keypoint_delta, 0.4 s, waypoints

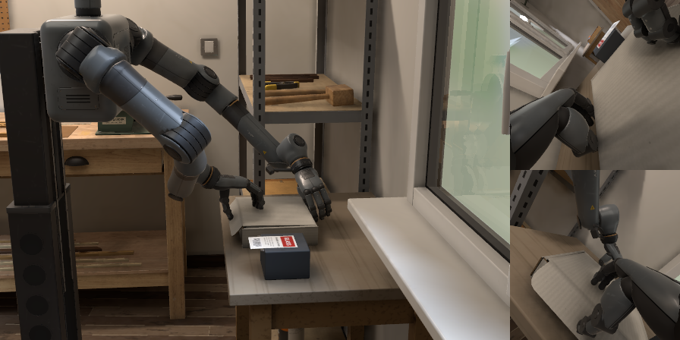R -32 637 1844, 32 94 11, 89 -34 31, 65, tips 18 2 124, 27 83 125, 6 85 124, -16 87 121. L 175 662 1860, 29 95 -11, -21 18 96, 27, tips 17 -25 124, 25 -68 125, 6 -69 125, -15 -69 121. Base. Camera 699, 0 27 96, 100 0 0

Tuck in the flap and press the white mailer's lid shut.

R519481502506497501485508494t499504500i500504500m500502501r500500499 L499502499501499495499500504t502499500i500500500r500500500 B500500500
